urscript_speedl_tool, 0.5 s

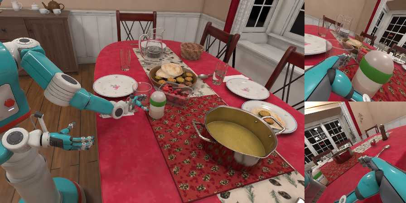R -183 404 389, 61 17 77, 79 0 -62, 63, tips 10 -17 77, 14 78 77, 3 78 78, -8 79 75, -19 77 62. L 14 467 635, 96 27 10, 11 0 -99, 63, tips 10 19 75, 14 -80 75, 3 -81 76, -8 -81 74, -19 -78 60. Camera 1298, 4 58 81, 100 -7 0

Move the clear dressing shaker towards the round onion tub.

speedl(in_tool([0.000, 0.000, -0.001, 0.00, 0.00, 0.00]), a=5) # right
rq_move(0) # right
set_thumb([0.000, 0.000, 0.000]) # right
set_index([0.000, 0.000, 0.000]) # right
set_middle([0.000, 0.000, 0.000]) # right
set_ring([0.000, 0.000, 0.000]) # right
set_little([0.000, 0.000, 0.000]) # right
speedl(in_tool([0.117, 0.003, -0.118, 0.00, -0.49, -0.01]), a=5) # left
rq_move(0) # left
set_thumb([0.000, 0.000, 0.000]) # left
set_index([0.000, 0.000, 0.000]) # left
set_middle([0.000, 0.000, 0.000]) # left
set_ring([0.000, 0.000, 0.000]) # left
set_little([0.000, 0.000, 0.000]) # left
